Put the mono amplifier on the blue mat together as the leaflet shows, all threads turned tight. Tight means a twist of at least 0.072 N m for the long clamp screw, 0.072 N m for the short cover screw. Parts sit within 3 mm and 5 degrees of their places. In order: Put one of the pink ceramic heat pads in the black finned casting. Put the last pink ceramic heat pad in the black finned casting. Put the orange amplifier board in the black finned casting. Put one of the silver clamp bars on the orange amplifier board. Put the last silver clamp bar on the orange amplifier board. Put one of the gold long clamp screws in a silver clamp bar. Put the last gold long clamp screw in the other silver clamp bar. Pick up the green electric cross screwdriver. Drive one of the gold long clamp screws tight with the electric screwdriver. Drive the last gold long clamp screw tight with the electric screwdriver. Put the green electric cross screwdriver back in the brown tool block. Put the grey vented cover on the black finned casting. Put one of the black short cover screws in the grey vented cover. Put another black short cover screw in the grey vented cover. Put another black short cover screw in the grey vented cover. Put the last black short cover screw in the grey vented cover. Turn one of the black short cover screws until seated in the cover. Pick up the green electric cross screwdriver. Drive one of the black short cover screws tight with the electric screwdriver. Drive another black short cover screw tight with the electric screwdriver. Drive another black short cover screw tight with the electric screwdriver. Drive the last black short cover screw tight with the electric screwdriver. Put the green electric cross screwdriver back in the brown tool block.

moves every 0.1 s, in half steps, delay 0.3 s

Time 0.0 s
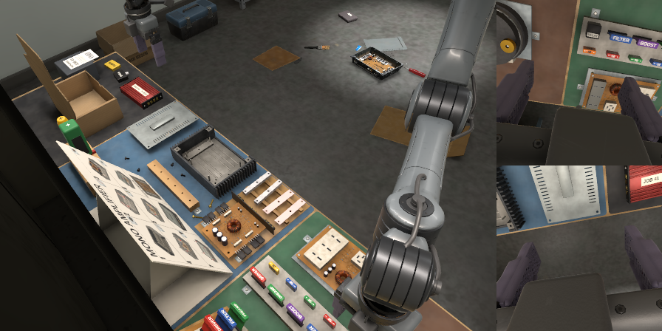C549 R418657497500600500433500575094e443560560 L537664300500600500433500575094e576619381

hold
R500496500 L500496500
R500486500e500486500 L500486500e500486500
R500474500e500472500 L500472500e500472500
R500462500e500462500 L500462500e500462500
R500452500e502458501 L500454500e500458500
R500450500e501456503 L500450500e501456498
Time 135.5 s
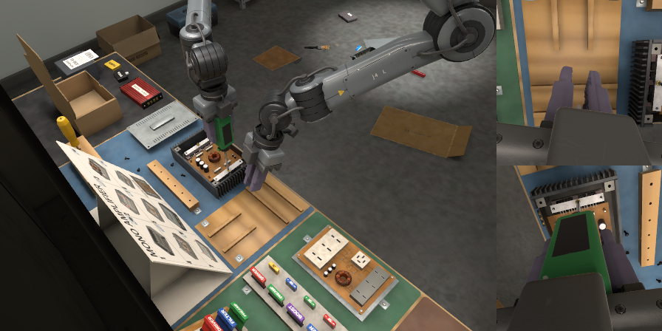C549 R471675429501600499423500436046e460613519 L490688397471594483449500586017e588597410

hold
R499504506503496502500
R497500505503492502500
R497498505503488502500
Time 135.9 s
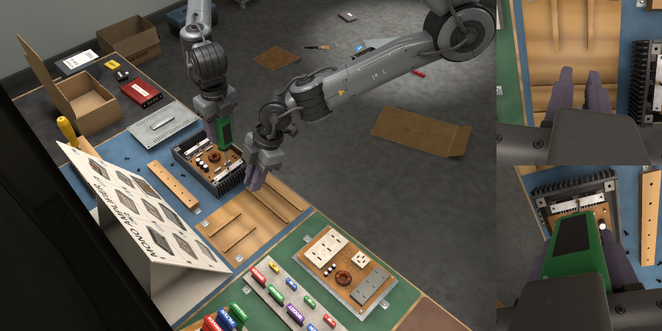C549 R471675429501600499423500436046e460613519 L490688397471594483449500586017e588597410

R497498505504488500500
R498494503
R499488502
R500482500502498501500
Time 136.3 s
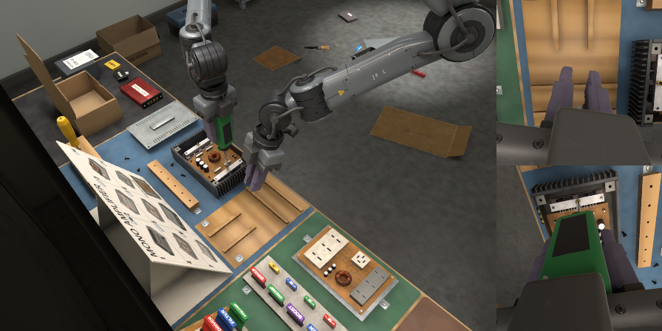C549 R471674430500600499427500431046e460614519 L490688397471594483449500586017e588597410

R501480498
R500486500
hold
hold
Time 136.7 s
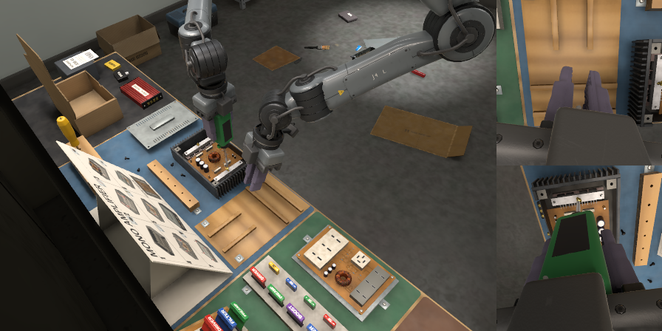C549 R471672430500600501429501430046e461613518 L490688397471594483449500586017e588597410

hold
R500496500500506500500
R501496503500510500500
R500496504500512500500
R500496504500512500500
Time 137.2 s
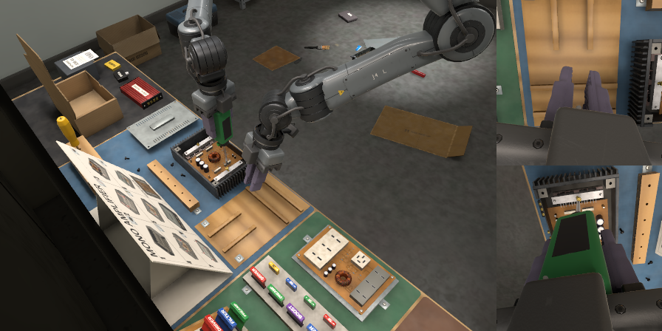C549 R471671430500600501429501429046e461613518 L490688397471594483449500586017e588597410

hold
hold
hold
R498504499498500499500
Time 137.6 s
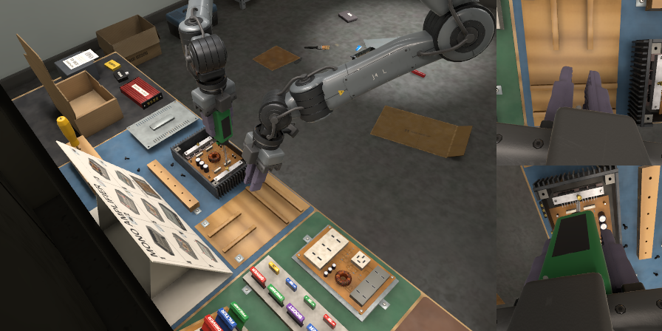C549 R471670431500600501423501436046e461613519 L490688397471594483449500586017e588597410

R499512497497500498500
R499514497
R499514497498500499500
R500514500
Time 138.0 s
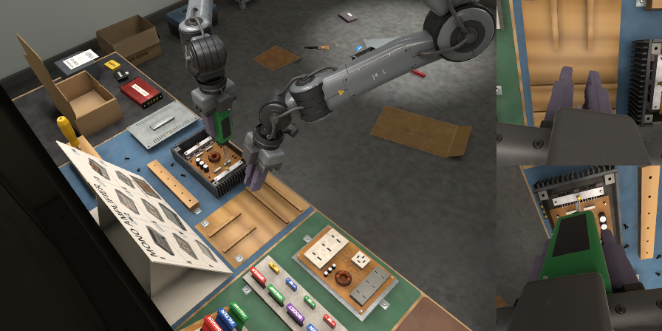C549 R470671431500600500423501436046e461613520 L490688397471594483449500586017e588597410

R499514502
R499514502
R501518503500500500500
hold
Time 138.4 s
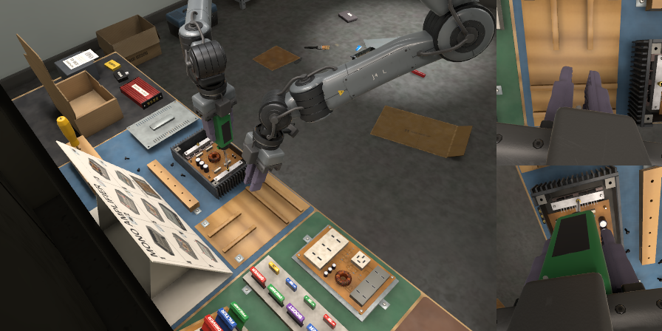C549 R470674430501600499423500436046e460613520 L490688397471594483449500586017e588597410

R502520505
hold
hold
hold
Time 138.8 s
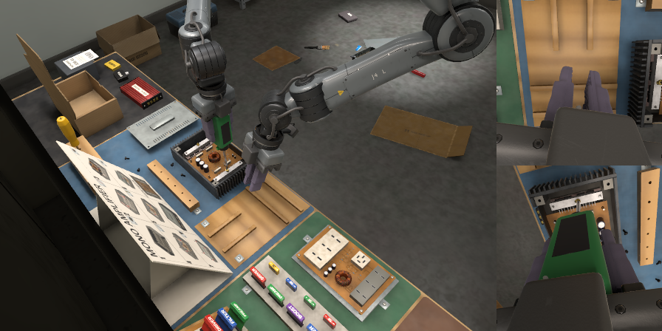C549 R470674430500600499423499436046e459613519 L490688397471594483449500586017e587597410

hold
hold
hold
hold
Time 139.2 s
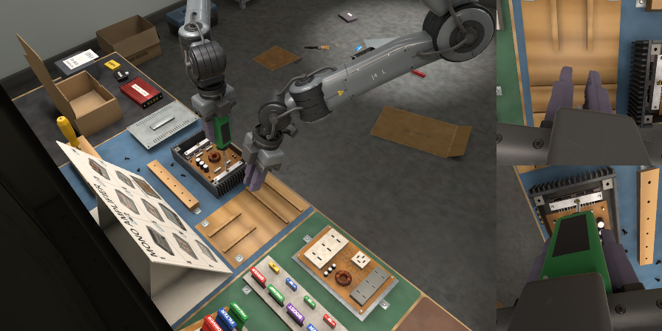C549 R470674430501600499423500436046e459613519 L490688397471594483449500586017e587597410

hold
R502522508
hold
hold
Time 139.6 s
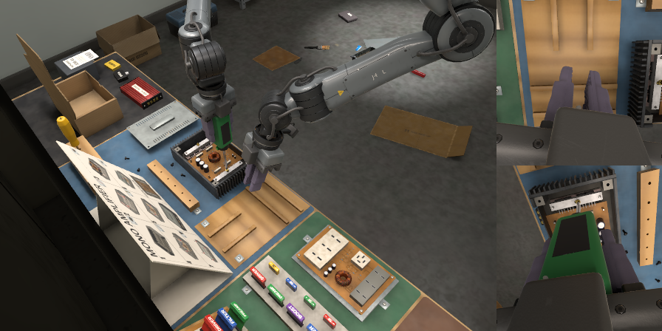C549 R470674430501600499423500436046e459613519 L490688397471594483449500586017e588597410

hold
hold
hold
hold
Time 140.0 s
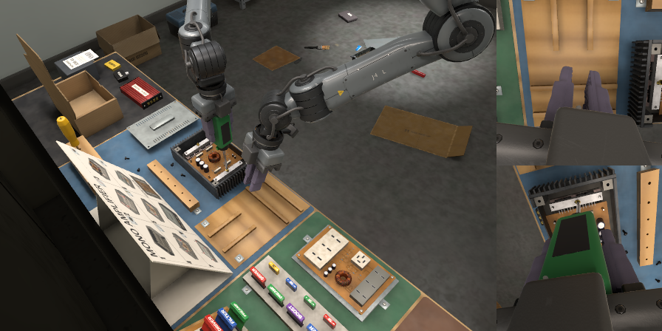C549 R470674430501600498423499436046e459613520 L490688397471594483449500586017e588597410

hold
hold
R500512500
hold
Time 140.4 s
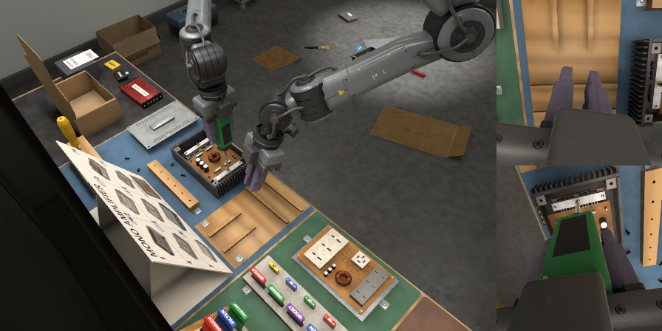C549 R471675430501600499423500436046e460614520 L490688397471594483449500586017e588597410

R499512502
hold
R499512502
hold
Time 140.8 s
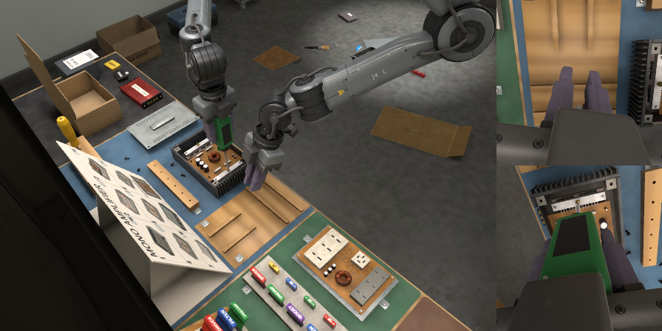C549 R471676430501600500423501436046e460613519 L490688397471594483449500586017e588597410

R499512502
hold
R499512502
hold
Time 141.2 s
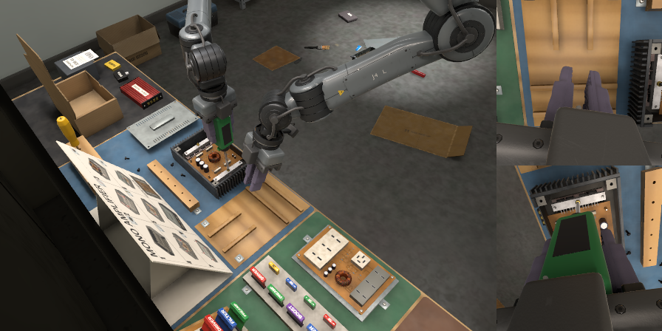C549 R471676430501600499423500436046e460613519 L490688397471594483449500586017e588597410

hold
hold
hold
hold
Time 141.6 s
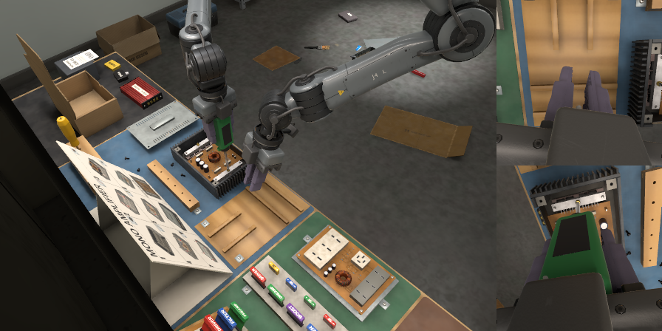C549 R471676430501600499423500436046e460613519 L490688397471594483449500586017e588597410

hold
hold
hold
R499510502
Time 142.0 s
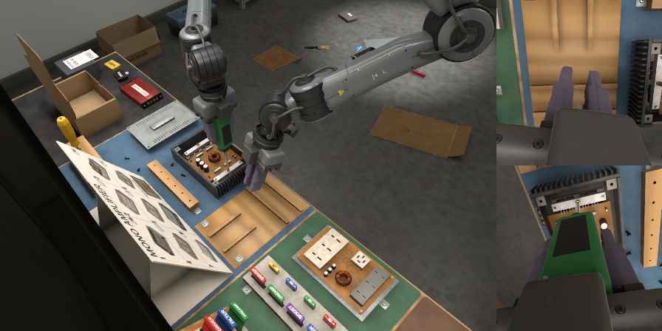C549 R471676430501600499423500436046e460613520 L490688397471594483449500586017e588597410

hold
hold
hold
hold
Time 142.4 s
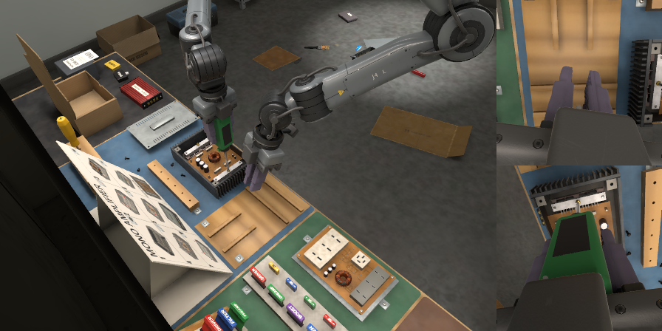C549 R470676430501600499423501436046e460613520 L490688397471594483449500586017e588597410

hold
hold
R500510500
hold
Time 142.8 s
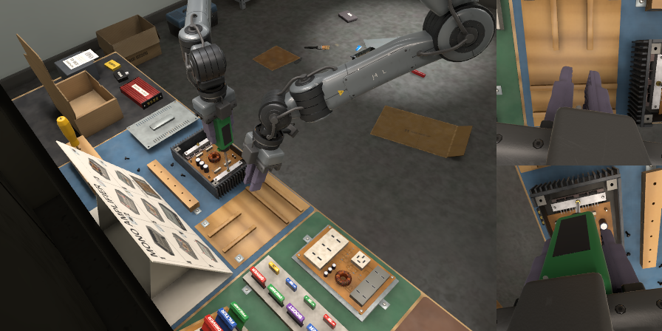C549 R470676431502600499424501435046e460613520 L490688397471594483449500586017e588597410

R500506500499504502500
R498502499499498502500
R498500499499494502500
R498498499499490502500
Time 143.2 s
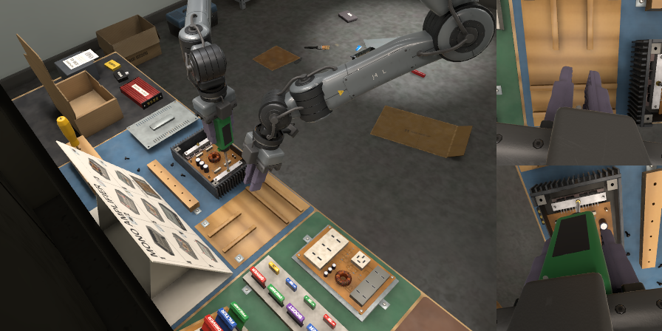C549 R470676431501600499425501434046e460613520 L490688397471594483449500586017e588597410

R498494499500490500500
R498488499
R498482499499500502500
R500480500
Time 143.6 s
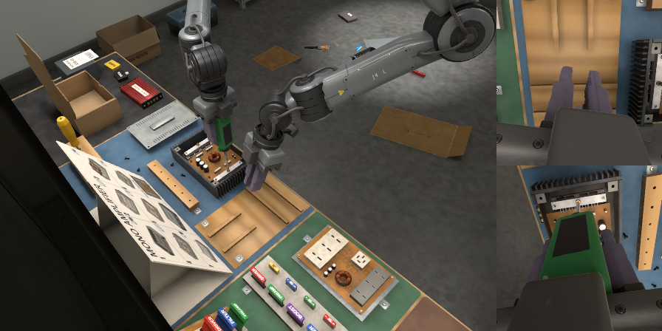C549 R470676431501600499428500430046e459614519 L490688397471594483449500586017e588597410

R500486500
hold
R500498500
hold
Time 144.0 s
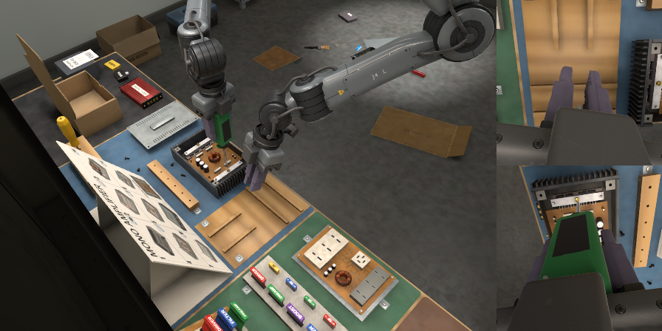C549 R470673430501600499429500430046e460613520 L490688397471594483449500586017e588597410

hold
R494498506
R487498515
R472498533500504500500
R455496551500506500500
R442498566500506500500
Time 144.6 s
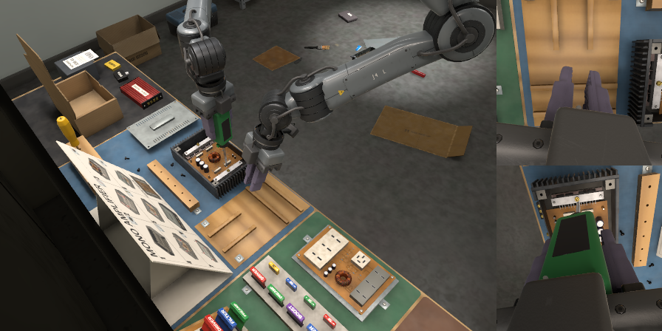C549 R470672431501600499429500430046e460613520 L490688397471594483449500586017e588597410

R434498576500506500500
R435498574500506500500
R442496566500506500500
R456496549502506501500
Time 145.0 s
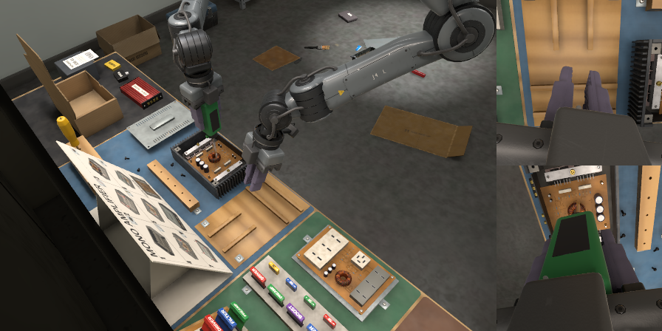C549 R461672441501600499426500432046e462613531 L490688397471594483449500586017e588597410

R473498531
R486498513
R495498504
hold
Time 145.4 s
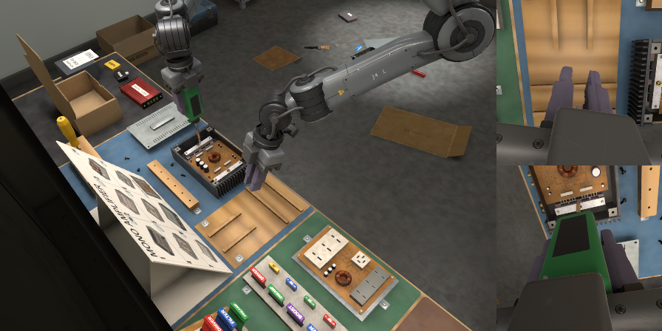C549 R448672456501600499423500436046e467610543 L490688397471594483449500586017e588597410

hold
R500502500
R502506501498500499500
R503508499
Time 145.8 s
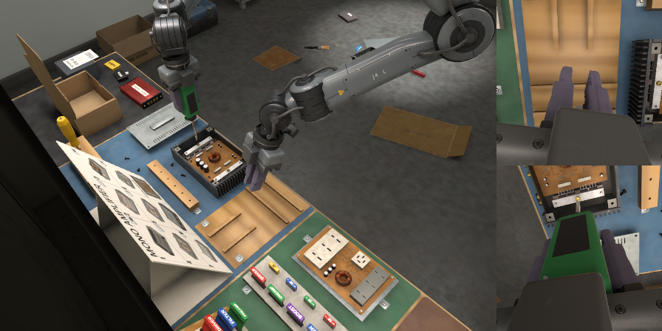C549 R446672458501600499423500436046e468610544 L490688397471594483449500586017e588597410

R502508501
R500508500
R500512500
R501514498
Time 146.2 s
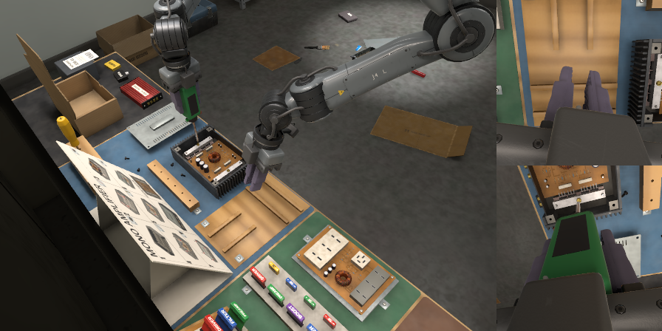C549 R447673458501600499423500436046e467610544 L490688397471594483449500586017e588597410

R500512500
R502510501
hold
hold
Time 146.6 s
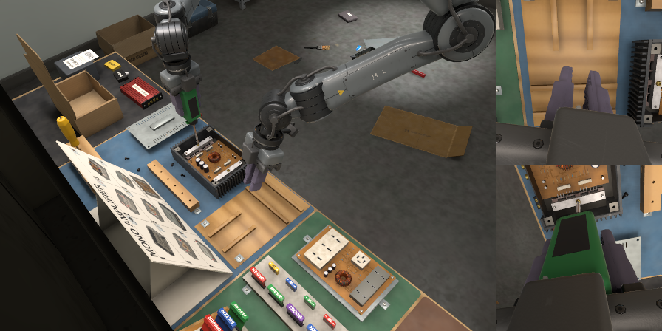C549 R446675458501600499423500436046e465610545 L490688397471594483449500586017e588597410

R502510501
hold
hold
R502510501
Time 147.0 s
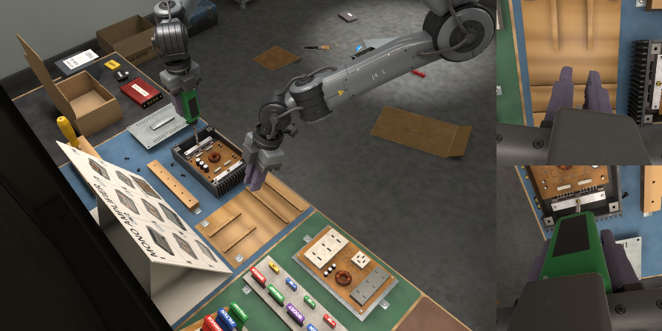C549 R447676457501600499423500436046e465610544 L490688397471594483449500586017e588597410

hold
R502510501
hold
hold
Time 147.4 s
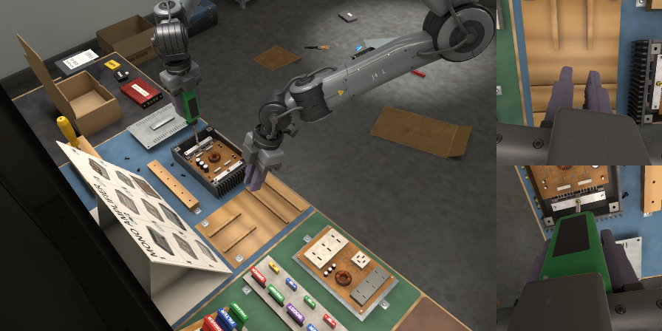C549 R447676457501600499423500436046e466610544 L490688397471594483449500586017e588597410

R502510501
hold
hold
hold
